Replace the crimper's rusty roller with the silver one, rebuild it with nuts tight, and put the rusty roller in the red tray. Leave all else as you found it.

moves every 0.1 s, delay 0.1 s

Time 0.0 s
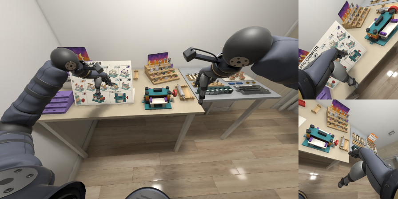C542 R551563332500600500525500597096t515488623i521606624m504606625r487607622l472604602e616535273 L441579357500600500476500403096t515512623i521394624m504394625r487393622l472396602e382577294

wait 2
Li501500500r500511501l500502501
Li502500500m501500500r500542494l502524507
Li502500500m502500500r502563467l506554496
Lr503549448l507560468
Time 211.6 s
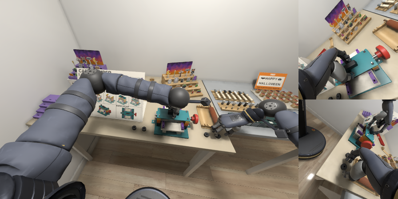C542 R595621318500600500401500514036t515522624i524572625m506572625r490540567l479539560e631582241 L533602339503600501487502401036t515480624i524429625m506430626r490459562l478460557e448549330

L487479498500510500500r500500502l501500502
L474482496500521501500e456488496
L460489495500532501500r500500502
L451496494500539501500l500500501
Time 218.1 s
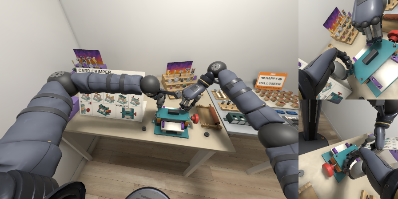C542 R553599343499600497406498466017t515531624i523565625m506562625r490543556l478542551e600574287 L515599348502600501461502408018t515470624i523436625m506438625r490457556l478458551e423551327

R500504500 L500504499
R500503500 L500503499t500490498m500505498
R500502500t500511497i499494499m500495498 L500503500t500491498
R500502500t500510497i499495499 Lt500492498i500504499m500504499
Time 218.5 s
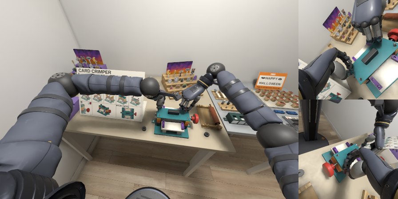C542 R553601343499600497406498466018t515531624i523564625m506562625r490543556l478542551e600574287 L515601348502600502461502408018t515470624i523436625m506438625r490457556l478458551e423552327

Rt500509498m500496499 Lt500493498i500503499
Rt500508498i500496499 Lt500494499m500503499
Rt500507498m500497499 Lt500496499i500502499r500500501l500500501
Rt501505499i500497499 Lm500502499r500501502l500501502
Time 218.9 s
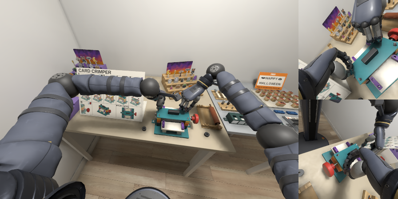C542 R553601344499600497406498466018t515531624i524565625m506563625r490543556l478542551e600575287 L515601348502600502461502408019t515470624i524436625m506437625r490457556l478458551e423552327

R500500500501500500500t501504499m500498499r500499501 L500501500i500501500r500501503
R500501499502500500500t501503499i499498499r500499502l501499501 L500502500499500501500t501494499i499502500l501501502
R500502498503509499500l501499502 L500502500498509502500t501492498i499503499m500504498l501500500
R500502498502527499500t501506498i499497499 L500501501499528502500i499505499m500505498r500499499e483495494
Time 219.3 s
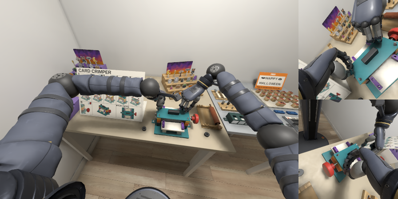C542 R552601343500600499405499468019t515530624i523565625m506563625r490542557l479541552e602576285 L515602348501600501459501409019t515470624i524435625m506437625r490458559l478460554e422553326

R499500497501541500500t501510497i500495499m500495498e529510473 L500500501499541501500t500494498i500504499m500504499r500499498l500499498e476493491
R499500497500544501500t502517495i499492498m500492497l500500499 L500500501500544500500t500491498
R499500498500542501500t504523492i499490497m500490495r500500499 L500500501500543499500t499490497i499505498m500505498r500499498
R498500499500541500500t506523492i499490497m500489495r500501498l500501499 L500500501500541499500t500488497i499505498l500500499
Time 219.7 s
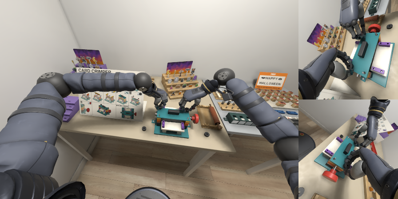C542 R552602343500600500403500525017t513531624i523563625m506563625r490542558l479541552e613579274 L515602348499600500415499447018t516470624i524436625m506438625r490457557l478459552e414552324

R498500499500541500500t506522493l500501499 L500500501500540499500
R498500499500541501500t506520493i498491497m499491496e504511489 L501500500500541499500t500486496i499506499m500505498
R497500499500542500500t504514496i499494498m499494497e490527496 L501500500500543500500t499489497i499505499m500504499e522530507
R497501500500549500500t501504499i500498499m500498499e480531504 L501500500500549500500t500497500i500502500m500501500e535536509
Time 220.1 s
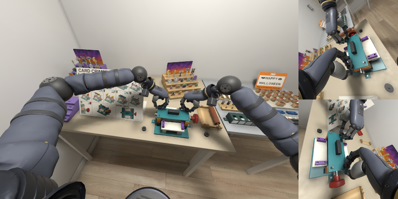C542 R552602343500600500436500577017t513531624i524563625m506562625r490543556l478542551e615585269 L515602349500600500400500506017t516470624i523436625m506439625r490457556l478459551e419560325

R498500501500551500500t500499500i500501500m501501500 L501500500499551500500t500501500i500499500m500499500
R498499500500532500500t500498500i500503500m501502500 L501500499499532500500t500502500i500498500m500498500
R499500500500506500500t501497500i500504500m500503500 L500500499500506500500t499503500i500497500m500496500
R499500499500477500500t502497500i500504500m500504500 L499500500501477501500t499503500i500496500m500495500
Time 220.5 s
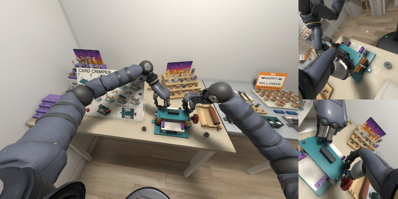C542 R552602343500600500485500599022t511528624i524565624m507564625r490543556l478542551e610590271 L515602348500600500418500557022t517473625i524434625m506437625r490457556l478459551e429565327

R499500499500457500500i500501500 L498500500500457501500i500499500m500497500
R500500499500452500500t501498500i500501500m500503500r500499502l500499501 L498500499500452500500t499502500i500499500m500496500r500502503l501501504
R501500500500454500500t501499500i500501501r500500504l501498505 L499500499500454499500i500499500r500501503l500501503e473487492
R501499500500455500500t501499500i500502501r500499504l500499503 L500500500500456499500r500502506l501502506
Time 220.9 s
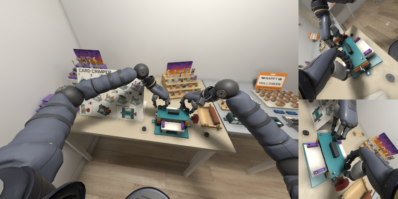C542 R552602343501600500432501574028t513525624i524568624m507569625r490542557l478541552e613587270 L515602349499600500400499501028t516475625i524432625m506432625r490458558l478459553e416562324

R501499500500456501500t501499500l501498503 L500500499500456500500i500499500r500500504e493503497
R501500500500456501500r500497504l501498503 L500500499500456500500r500500504l501501504e505526499
R501501500500453500500t501504500i500495500m500496500r500498506l501499505 L500500500500452500500t500494499i500504500m500504500r500501504e518538501
R501500500501447500500 L499500500500446500500l500500502
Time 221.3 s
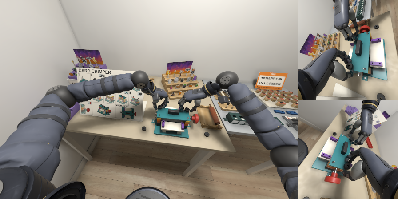C542 R552602343500600500401500515030t514524624i524569625m506569625r490540563l479538557e606583279 L515602348500600500421500439030t515476625i524431625m506431625r490459564l479461558e418570324

R501499500501456500500i500495500m500496501e479479526 L499499500500455500500t500495500i500505500m500504500
R500499500500478500500t500499500i500499500m500501500 L500499500500477500500t500498500i500501500m500501500
R500500500500506499500t500505499i499498499m500499499r500500499l500500499e508495496 L500500500500506501500t501489497i499505498m500504498r500500498l500499498
R499501500500533499500t501515496i499493498m500493497r500500497l500500497 L500501500500533501500t502480493i499509497m499508497r500500497l501500497
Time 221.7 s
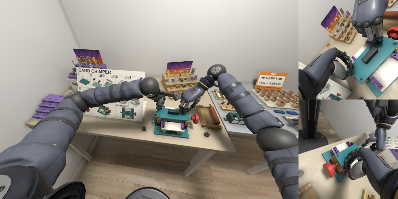C542 R552601343500600500405500468023t515527624i524564625m506566625r490540566l479539560e602577284 L515601348501600500459500409021t515471624i524435625m506435625r490460566l478461560e424572325

R499500499500548500500t502523493i498489497m499489496 L500500500500548500500t502479493i499509497m499508497r500500497l501500497
R499500499501550501500t503523492i498489496r500500497l501500497 L501500501500550500500t502478492i499511497m500507497r500500497l501499497
R499500500501548500500t504523492m499491497r500500497l501501497e520512474 L501500501500548500500r500500497l501499497
R499500501500548500500t504524492i499490497m500490497r500500497e511512481 L501500501500548499500t503477492i498513496m500508497r500500497
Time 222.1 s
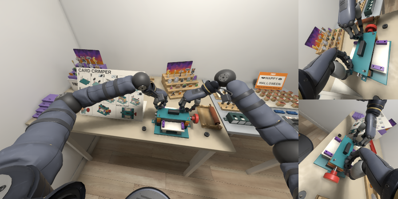C542 R552602343501600500406501534017t514530623i523561625m506563624r490540563l479539556e613582273 L515602349499600500411499455016t515468624i524436625m506438623r490460562l479460556e417572323

R499500501500549501500m500490496r500500497l500500498e500520488 L501500500499549499500r500500497l500500498
R499500501500551501500t502513496i499494498m500494498r500500499 L502500500500551500500t501487496i499507498m500504498r500500499l500500499
R500500501500554500500t500501500i499500500m499499500r500500501l500500501e491511503 L502500500500554500500t500499500i500501500m500500499r500500501l500500501
R500500501500547500500t500499500i499502500m499501500 L501500499500547499500t500501500i500498500m500498500
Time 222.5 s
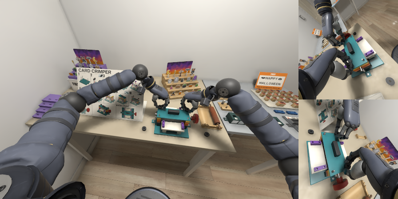C542 R552602343500600500455500589018t513530624i523561625m506563625r491540560l479539554e612589270 L515602349499600500404499528017t515469624i524436625m506438623r490460559l479460554e427572326

R500500501500526500500t500498500i500503500m500503500r500500502 L501500499500526500500t500502499i500497500m500497500
R500500500500499500500t501497499i500504499m500504499r500500501 L500500499500500501500t500503500i500496500m500496501r500500501
R500500499499470500500i500503500 L499500500500471501500m500497500
R501500499499452499500m500501500 L498500500501452500500t500501500i500499500
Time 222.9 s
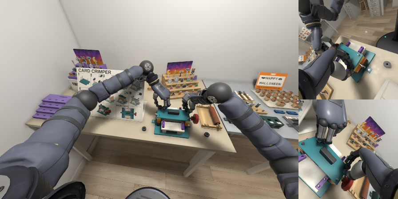C542 R552602343500600500476500597025t514526624i523565624m506567624r491540562l479540555e611589270 L515602349500600500413500549025t515473624i524432625m506434624r490460561l479460555e428572326

R500499499500449500500t500499501i500502501m500501501r500500502l500500502 L498500499501449500500t500501500m500499500r500500501l500500501
R500499500500451501500t501499501i500503501 L499500499500451500500t500502500i500499500m500498501r500500502l500501502
R501500500500451501500t501499501m501501501r500500502 L500500500500451499500m500497501l500501503e491510494
R502500500500450501500i501502500m501501500r499500502l500500502 L500500500500450499500t500502500m500498501r500500502e507530494
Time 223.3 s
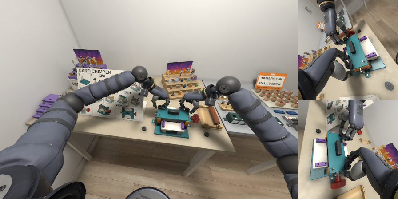C542 R552602343501600499416501554029t514525624i523568626m506569625r491540564l479540557e611586273 L515602349499600500403499476028t515474624i524431625m506432624r491460563l479461556e417574323

R501500500500448500500t501505500i501495500m500495500r499501502l500499502 L500500499500448500500t500496500i500504500m500503501r499500503l500500503e520530498
R500500500501444500500m500495500 L499500500500444500500
R500500500501453501500t500505500m500495500l500500501 L499499500500452500500i500504500m500504500
R501499500500475500500t500506499i499497499m500497499e487487514 L500499500500474500500i500501500m500501500
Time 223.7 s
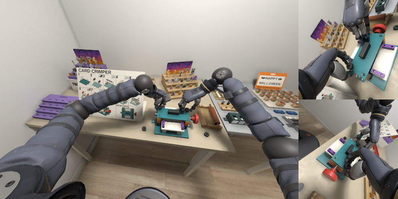C542 R552602342500600500402500478022t516528624i524564626m506565625r490540566l478539559e601580284 L515602348501600500449500414022t515472624i524434625m506434625r490460566l478461560e427582323

Rt501516495i499493497m500494497r500500497l501501498 Lt501491498i499504499m500504498r500499499l501500498
R500500500t501520493i499491497m500492496 Lt502482495i499508498m500508497r500500497
Rt500514495i499494498m500493497r500500497l501500497 Lt503479493i499509497m500509496l501500497
Rt500514495r500500497l501500498 Lt503479492i498509497r500500497
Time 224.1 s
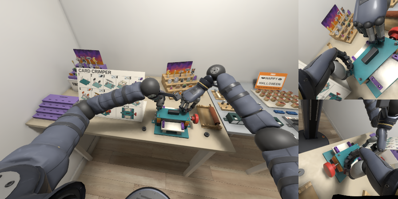C542 R553602343500600500406500465016t517531624i524562624m506564625r490540563l479540557e600578286 L515602348501600500461500408017t514469624i524436625m506438624r490460564l479461558e429582323

Rm499493497l500500498 Lt503478492i498510497m499507497r500500497l501500497
R499499501r500500497l500500498 Lr500500497
Lt504479492r500500497l500500498
Rt500516495i499494498m500492497r500501497l500501498 Lr500499497l500500498
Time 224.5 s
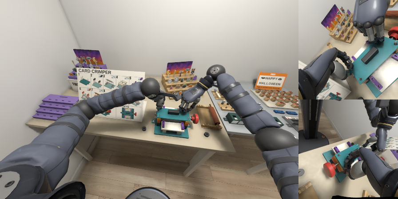C542 R552602343500600500406500466017t517531624i523562624m506564625r490540560l479540555e600578286 L515602348500600500461500408016t513469623i523436625m506439624r490460561l479461555e428582324

Rt500518494i499493498m500491496l500501498 Lt504480493l500499498
Rt500521493i499492498m500490496r500501498l500501498
R499499501500503500500t500522492i499491497r500501498l500501498 L500500501500503500500t504481493i499509497r500499498l500499498
R498499501500523500500t500521493 L500500501500523500500t504482494m500506498
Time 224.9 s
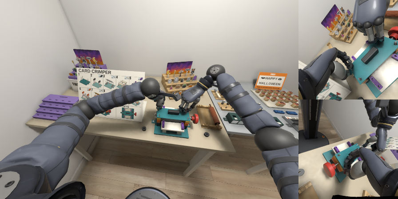C542 R552602343500600500406500466016t517531624i524561625m506563624r490541557l478541552e600578286 L515602348500600500460500408016t514469623i523436625m506439624r490459558l479460553e428582323

R498499501501545500500t499519493i499492497r500501499 L501500501499545501500i499508497m500505498r500499499l500499499
R498499501501554500500t499518494i499494498m500492497r500501499 L501500501500554500500t503482494r500499499l500499499e476493495
R498499501501554501500t499516495i499495499m500493497 L501500501500553499500r500498499
R498499501501552501500t499515495i499496499 L501500501500552499500t502481494i499509498
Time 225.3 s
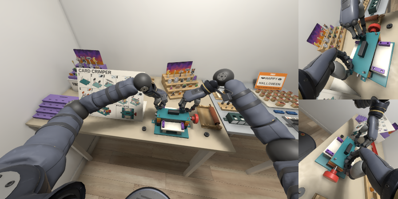C542 R552602343501600500404501529016t516531624i524561624m507563625r490542556l478542551e611584274 L515602349499600500413499450016t515469624i523436624m506439624r490458556l478459551e420580322

R499499502500552501500t500514496i499497499m499494498e507513485 L501500501500552499500t502479492i499510497m500506497
R499499502500553500500t500508498i499499500m500496499 L501500500500552500500t501487496i499506498m500504498
R499499502501555500500t501501500i500499500m500499500e493509502 L501500500500554500500t500498500i500501500m500501500
R500499502501549500500t501499500i500501500m500501500 L502500499500549500500t500502500i500499500m500499500r500501500
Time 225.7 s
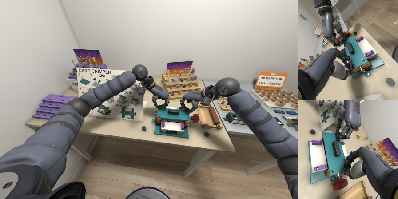C542 R552602343501600499453501588018t515530624i523561625m507564625r490543556l478542551e612588270 L515602349499600500404499526016t515469623i524435625m506439624r490457556l478458551e429578325

R500499501501529500500t501498500i501503500m500502500 L501500499500529500500t500503500i500498500m500498500
R500499501501503500500t501497500i500504500m500503500 L500500499500502500500t499503500i500496500m500496500
R500500499500473499500t501497500i500505500m500504500r500499502l500499501 L499500500500473500500
R501500498499453499500t500497500i500505501r500497503 L498500500500453501500i500499500
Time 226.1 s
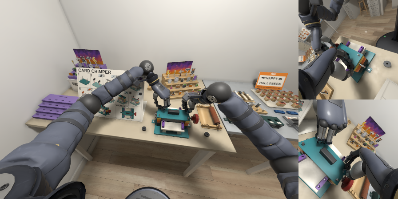C542 R551602343500600500477500597024t516526624i524564625m507567625r490543556l478542551e611589270 L516602349500600500414500550024t515473624i524432625m506436624r490458556l478458551e430578325

R501499499500447500500i500504501m500502500r500498506l501498505 L498500500500447500500t500502500i500501500m500498501r500501502l500501501
R501499500500448501500i500503500l501499504 L499500499500448499500i499500500m500497501r500503503l501503503e476508490
R501500500500447501500m500501500r500500503l501498503 L500500499500447500500t500502500i500499500m500497501r500501506l501502505e497527489
R501500500500445501500t500502500i500498500m500499500r500500505l500500505 L500500500500445500500t501499501i500500501m501500501r500500508l501501508e513531492
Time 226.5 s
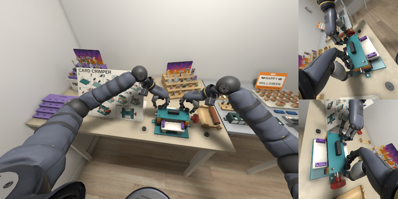C542 R552602343501600499415501553030t515524624i524569625m507569625r490540562l479539555e611585273 L515602349499600500403500475027t514475624i523432625m506432625r490460558l478461553e422584321

R501500500500443500500t500506500i500496500m500495500l500500504 L499500500500442500500t501496500i500503500m501504500
R501500500501442500500i500496500 L499500499500442500500t500495500i500504500
R500499500501458501500t499502500i500498500m500498500 L500499499501458500500t500497500i500501500m500501500
Rt500507498i499497499m500498499r500500499l501500499e491491510 L500499500t501491498i500504499m499503499r500500499l500500499
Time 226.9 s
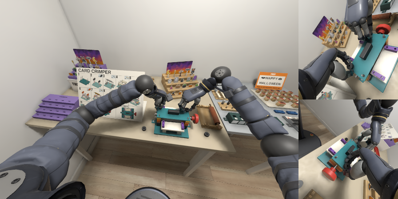C542 R552602343500600500404500473023t516528625i524565625m507565625r490540566l478539560e600579285 L515602348501600500453500412022t515472624i523434625m507435625r490459565l479461560e431589321

R500500500500514499500t500516495i499493498m499494497r500500497l501500497e513498491 L500500500500514501500t502483495i499508498m499507498r500500497l500500497
R499501500500542499500t501524492i498489497m499490496 L500500500499541501500t503475491i499511497m499510496l501500497
R498501500500555500500t502523491r500500497l501500497 L501500501499555501500r499500497l501499497
R498500500500557500500t503524491i499491497m500490496r500500497 L501500501500558500500t502476491i498512496m500508496r499500497l501499497
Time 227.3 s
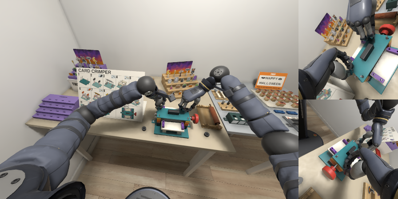C542 R552602343501600500400501506017t515530624i523561624m506563624r490540563l479539557e609581277 L514602348499600500428499431016t515468624i524436625m506439624r491459563l479461557e424587320

R498500500500555500500r500500497l500500498e515516476 L501500501500556499500t503477492m500508497
R498500501501554500500r500500497l500500498e501525484 L501500501499555499500t503478492m500507497r500499497l500500498
R498500501501555500500t501513496i499496499m500495498r500500499l500500499 L501500500500555499500t501488497i500506499m500504499r500500499l500500499
R498500501500556500500t500501500i499500500m500499500r500500501l500500501 L501500500500555499500t500499500i500501500m500501500r500500501l500500501
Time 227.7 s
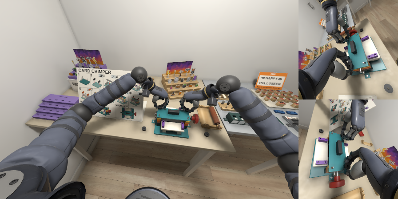C542 R552602343501600500437501578017t515530624i523561624m506563624r491540560l479539554e612589270 L515602349499600500400499508016t515469624i523436625m506439624r490459559l479460554e428584323

R499500501500548500500t500499500i500502500m500501500 L501499500500547500500t500501500i500499500m500498500
R499500501501526500500t501498500i500503500m500502500 L501500499500526500500t500502500i500497500m500497500
R500500500500499500500t502498499i500504500m500503499r500500501 L500500499500499500500t499503500i500496500m500496500
R500500499499470499500t502498500m500503500 L499500500500471501500t499502499i500496500m500496500
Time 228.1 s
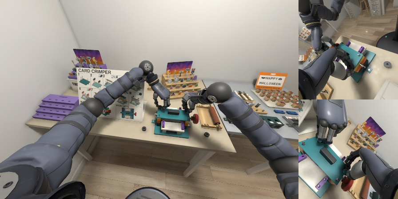C542 R551602343499600500485500599023t514527624i523563624m506565624r491540561l479539555e610590271 L515602348500600500418500557022t515472624i524434625m506437624r490459561l479460555e435581325

R501500499500451499500i500502500 L498500500500451501500i500499500
R501500499500445500500i500502501r500500502l500500502e503496500 L498500500500444500500t500502500m500497501r500500502l500500502
R501499500500444500500t500499500i500503501m500502501 L499500499501444500500i500499500r500501503l501501502e484520487
R501499500500443501500r500500502 L500500499500444500500t500502501i500499500m500498501r500501503l501501503e502527488
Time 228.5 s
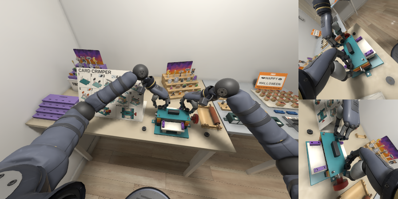C542 R552602343501600499424501565027t516525624i523567625m506568624r491540563l479539557e611587272 L515602349499600500401499489027t514474624i524432625m506433625r490459562l478460556e424587321

R502500500500443501500t499504500i501497500m500498501r499501503l500500503 L500500500500443499500t501496500i500504500m501503500r500500504l500501503
R502500500500443500500m500496500 L500500500500442500500t501495500i500504500m501504500l500500502
R500499501501446500500i500496500m500495500 L499500499500446500500t500495500i500504500m500504500
R500500500500465501500t500502500i500499500m500499500e482484520 L499499499500466500500i500501500m500501500r500500499
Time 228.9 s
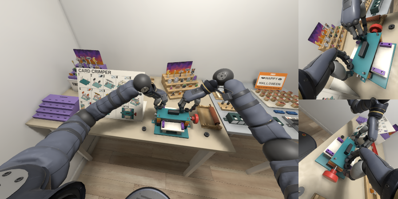C542 R552602343500600500401500486023t515528624i524565625m506566625r490540566l478539560e601580284 L515602348500600500443500418022t515472624i524434625m507435625r490460566l479461559e431593319

R500500500t501510498i499496499m500496499r500500498l501500498 L500500500500487501500t501488497i499505499m500504498r500500498l500499498
Rt501520494i499492498m499493497r500500497 Lt503480493i499509497m500508496r500500497l501500497
Rt501517495i499494498l501500497 Lt503483495i499507498m499506498r500500497l501500497
R499500500501504500500t501519493i499493497m500492496r500500497 L500500500500505500500t503481493i499508497m499505498r500500497l501499497
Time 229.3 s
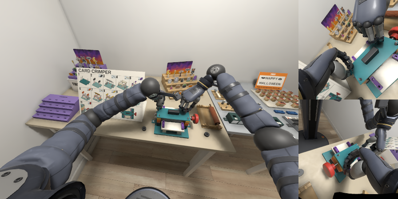C542 R552602343500600500406500466017t516530624i523562625m506564625r490540564l479539558e599578286 L514602348500600500461500408017t514469624i523436625m506438623r490460564l479461557e434593320

R498500500501525499500t502521492i499493497m500492496r500500497l501500497 L501500501500525500500t504479492i499509497m500506497r500500497l501500498
R498500500500547499500t502522492i499492497m500491496r500500497 L501500501500547501500r500500497l500500498
R498500500500557500500r500500497l500500498 L501500500500557500500r500500497l500500498
R498500500501558501500r500501497l500500498 L501500500499558499500t503479492i498510497l500500498
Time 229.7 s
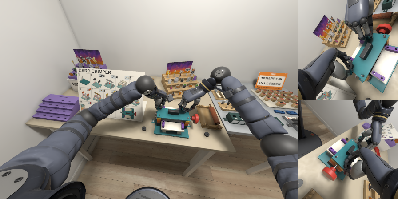C542 R552602343501600500401501512017t516531624i524561624m506563624r490540561l479539555e609583276 L515602349499600500423499436016t514468623i524436625m506439623r490460560l479460554e426591319

R498500500501556501500l500500498e515514476 L502499500499556499500m499507498r500499497l500499498e505494505
R498500500501556501500t501519493i499494498m499493497r500500498e504516486 L502499500500556500500t503482494i499509497m499506498r500499498
R499500501500557500500t501508498i499498500m500497499r500499500 L502500500500557500500t501492498i500504499m500502499r499500500l501500500
R499500501500556500500t501499500i500501500m501500500r500499501l500500501 L501500499500556499500t500500499i500499500m501499500r500501502l500501501
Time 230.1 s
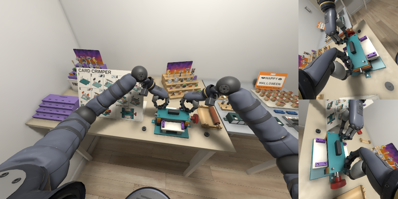C542 R552602343500600499444501583017t515531624i524561624m506564624r490540558l479539553e612589270 L515602349499600500401499516016t514469624i524436625m506439623r490459557l479459552e432586322

R499499501501540500500t501498500i500502500m500501500 L501499499500540499500t500501500i500498500m501497500
R499499501501517500500t501497500i500503500m500503500 Lt500502500i500497500m500496500
R499500500500487499500t501498500i500504500m500503500 L499500499500487501500t500502500i500496500m500496500
R500500499500461499500i500502500 L499500499500461501500i500498500m500498500
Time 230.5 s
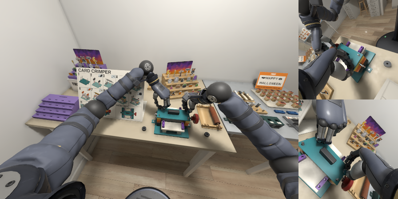C542 R551602343500600499483500599023t515527624i523564624m506566624r490540559l478539554e610589271 L516602349500600500417500555023t514472624i524433625m507435623r490460559l478461553e436584324

R501500499500447500500 L498500500500447500500t500501500
R501499499500444501500t500498500i500502500m500501500r500500503l500500502e500495503 L498500500500444500500i500501500
R502499500501444501500i500502501l501500503 L499500500500444500500t500501500l501500501
R501500500500444501500i500503501m500501500r500501503l501500504 L500500499500444500500t500502500i500499500m500498501r500500502e496508495
